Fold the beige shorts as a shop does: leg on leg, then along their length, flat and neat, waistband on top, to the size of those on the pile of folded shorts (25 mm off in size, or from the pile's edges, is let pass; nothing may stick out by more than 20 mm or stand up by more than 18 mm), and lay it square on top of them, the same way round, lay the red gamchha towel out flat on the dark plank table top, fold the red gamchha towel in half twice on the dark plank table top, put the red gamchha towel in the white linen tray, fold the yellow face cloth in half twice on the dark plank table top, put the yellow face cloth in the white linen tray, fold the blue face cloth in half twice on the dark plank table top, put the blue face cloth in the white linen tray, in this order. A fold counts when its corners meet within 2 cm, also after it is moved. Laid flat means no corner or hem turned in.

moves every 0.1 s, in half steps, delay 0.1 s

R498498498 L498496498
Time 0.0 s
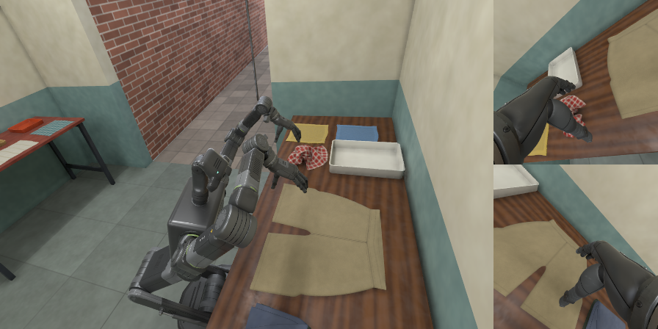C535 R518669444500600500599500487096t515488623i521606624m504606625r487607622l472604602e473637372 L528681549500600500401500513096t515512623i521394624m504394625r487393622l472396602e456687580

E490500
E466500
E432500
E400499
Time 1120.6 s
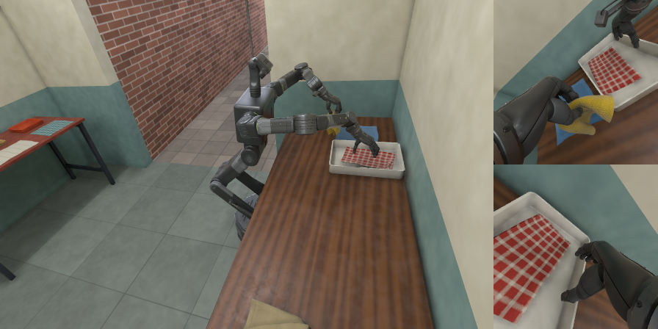C535 R631717552497600495593500463086t515496624i521597625m504597625r488598621l473596606e547646520 L608693628507600493408509538005t516461624i521440625m504441625r488446622l473444609e575650720

hold
hold
hold
hold
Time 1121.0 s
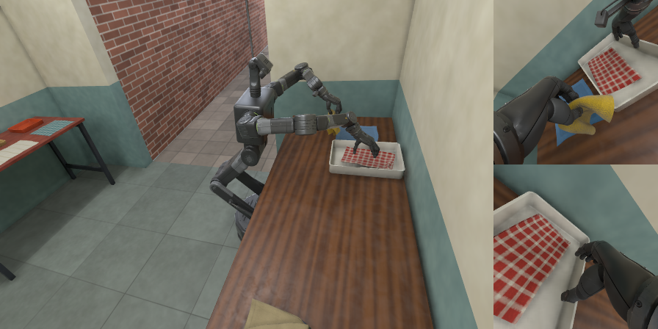C535 R631717552497600495593501462086t515496624i521597625m504597625r488598621l473596606e546646520 L609693628507600493408509538005t516461624i521440625m504441625r488446622l473444609e576650720

hold
hold
R502500508
R511504520501504497500t500499500i500501500m500502500r500501500l499503499
R517512534501506497500
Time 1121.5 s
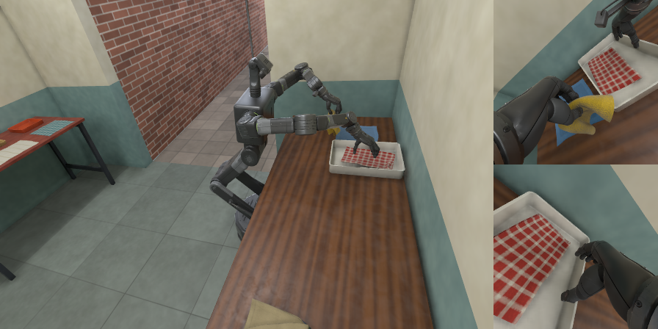C535 R632717552497600495593500462086t515496624i521597625m504597625r488598621l473596606e547646521 L608693628507600493408509538005t516461624i521440625m504441625r488446622l473444609e576650720

R522518543500506500500t500498500i500501500r500502500
R525522545500506500500i500501500
R525524545500506500500i500501500m500501500r500502500l500501499
R522526541499504498500i500501500e525522551
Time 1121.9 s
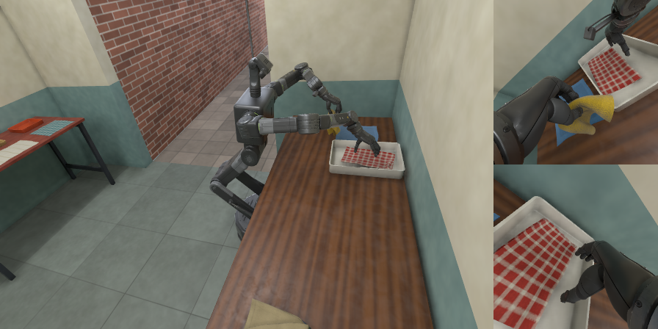C535 R636721560497600495591501459090t515494624i521599625m504599625r488599621l472599605e552650529 L609693628507600493408509538005t516461624i521440625m504441625r488446622l473444609e576650720

R519528540499504498500t500499500i500501500m500502500l500502499e523524551
R519532538r500501500e520528550
R519534538t500499500i500501500e518534549
R517538534r500501500
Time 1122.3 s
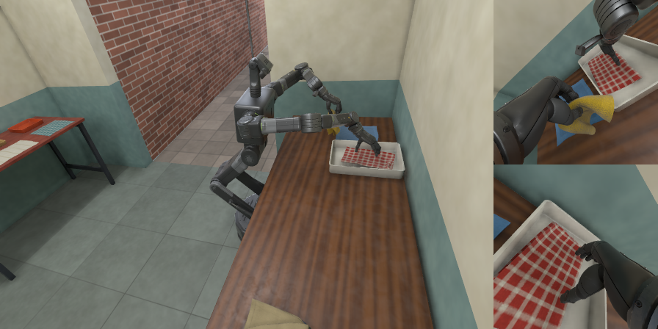C535 R641727568498600495590500456093t515493624i521600625m504601625r488601621l472601604e556655538 L609693628507600493408509538005t516461624i521440625m504441625r488446622l473444609e576650720

R514542529
R507538517e505544522 L497498499
R499530504
R497516497
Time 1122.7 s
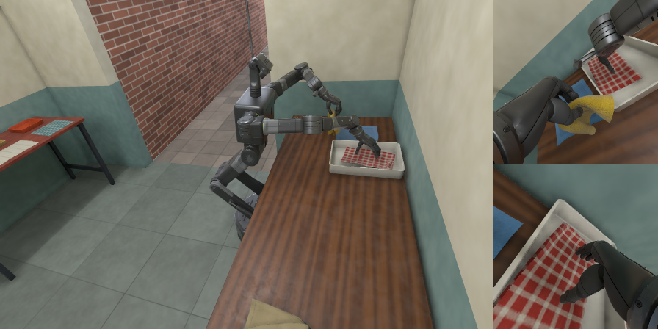C535 R644735575498600495590500456094t515493624i521601625m504601625r488602621l472601604e559663546 L609693628507600493408509538005t516461624i521440625m504441625r488446622l473444609e576650720

hold
hold
hold
hold
R497498499
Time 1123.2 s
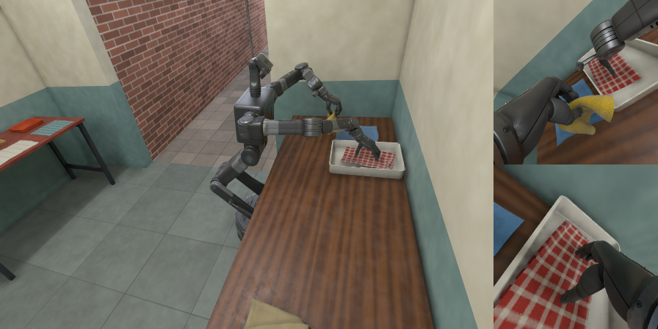C535 R644737574498600495590500456094t515493624i521601625m504601625r488602621l472601604e559665546 L608693628507600493408509538005t516461624i521440625m504441625r488446622l473444609e576650720

Re499512498
R497500499
R497502499e499520498
R497504499e499518498
R497504499e500518500
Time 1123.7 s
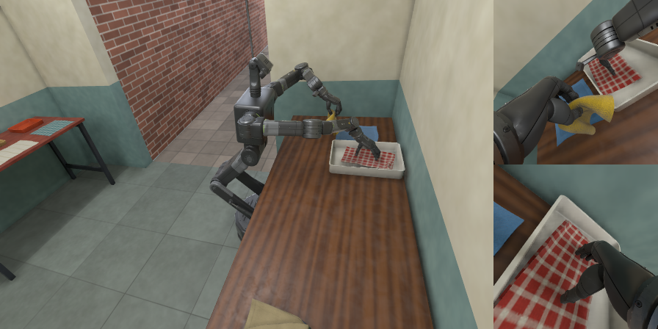C535 R644738574498600495590500456094t515493624i521601625m504601625r488602621l472601604e558667545 L609693628507600493408509538005t516461624i521440625m504441625r488446622l473444609e576650720

R497502499e498514501
R498502501e498514501
R497502499e498512501
R497504499
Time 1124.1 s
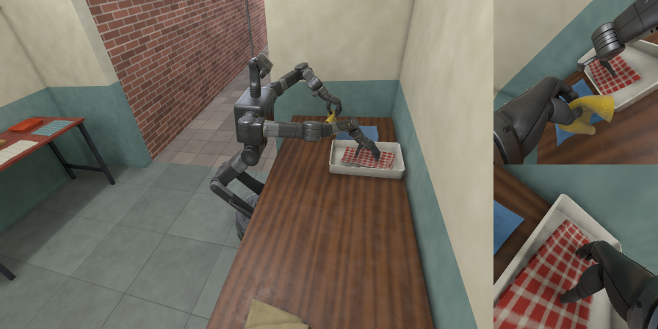C535 R644739574498600495590500456094t515493624i521601625m504601625r488602621l472601604e558670545 L609693628507600493408509538005t516461624i521440625m504441625r488446622l473444609e576650720

R497502499
R497504499
R497502499
R497502499
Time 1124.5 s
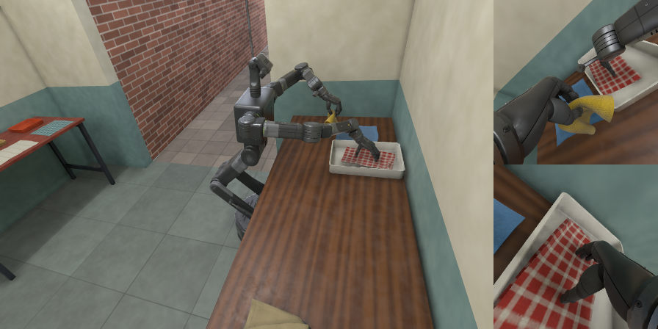C535 R644740574498600495590500456094t515493624i521601625m504601625r488602621l472601604e558671545 L609693628507600493408509538005t516461624i521440625m504441625r488446622l473444609e576650720

R498504501e498516501
Rt501500500e498520501
R497504499
R497498499e501494502
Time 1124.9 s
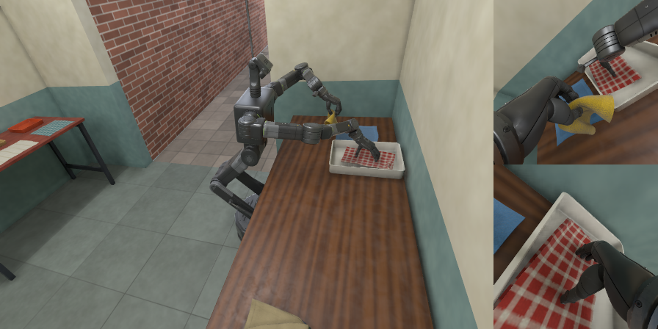C535 R644740574498600495590499456094t514492624i521601625m504601625r488602621l472601604e558673544 L608694628507600493408509538005t516461624i521440625m504441625r488446622l473444609e576650720

hold
Ri500500501m501501501
hold
hold
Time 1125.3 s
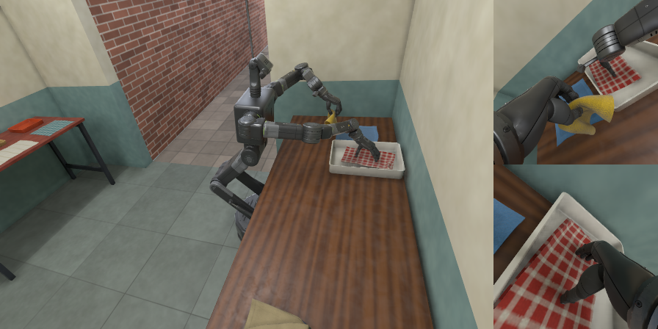C535 R644740574498600495590500456094t515492624i521601625m504601625r488602621l472601604e558672545 L609693628507600493408509538005t516461624i521440625m504441625r488446622l473444609e576650720

hold
R497500499
R497502497501498502500m500500499
R494502496
